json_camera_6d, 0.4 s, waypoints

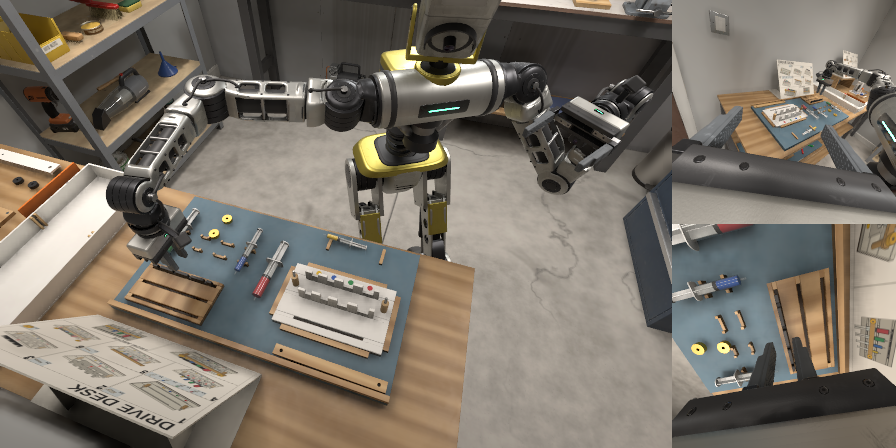R -350 78 769, 1 61 79, -31 75 -58, 24. L 425 -150 679, -84 52 -18, -53 -67 53, 110. Base. Camera 771, -1 -62 -79
{"right": {"position": [-0.350, 0.078, 0.769], "rotation": [0.951, 0.237, -0.201, -0.310, 0.753, -0.580], "gripper": 0.024}, "left": {"position": [0.425, -0.150, 0.679], "rotation": [-0.154, -0.533, -0.832, -0.528, -0.667, 0.525], "gripper": 0.110}, "base": [0.000, 0.000, 0.000]}

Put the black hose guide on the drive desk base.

{"right": {"position": [-0.359, 0.077, 0.769], "rotation": [0.951, 0.240, -0.196, -0.310, 0.752, -0.582], "gripper": 0.024}, "left": {"position": [0.426, -0.150, 0.679], "rotation": [-0.153, -0.533, -0.832, -0.528, -0.668, 0.525], "gripper": 0.110}, "base": [0.000, 0.000, 0.000]}
